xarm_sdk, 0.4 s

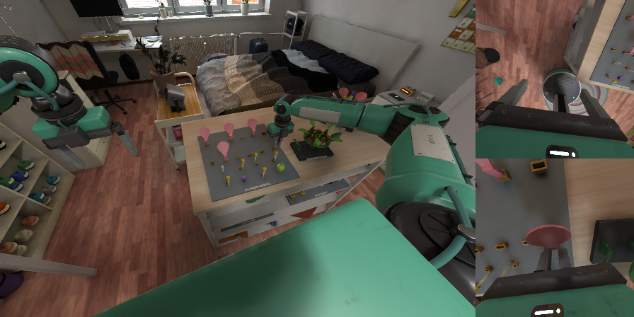R 588 -407 897, -5 0 -100, -7 -100 0, 14. L 502 192 1143, 0 0 -100, 0 -100 0, 110. Base. Camera 137 -19 1450, 60 -24 -76, -36 -93 1
right.set_servo_cartesian([588.2, -407.3, 897.3, 179.9, 3.0, -3.7])
right.set_gripper_position(108)
left.set_servo_cartesian([502.4, 191.9, 1142.6, -180.0, 0.1, 0.0])
left.set_gripper_position(850)
base.move(0.0, 0.0, 0.0)

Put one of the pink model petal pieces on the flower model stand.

right.set_servo_cartesian([583.9, -437.3, 970.8, 180.0, 1.9, 1.4])
right.set_gripper_position(72)
left.set_servo_cartesian([502.4, 192.1, 1142.6, -180.1, 0.1, 0.0])
base.move(-0.1, 0.0, 0.0)
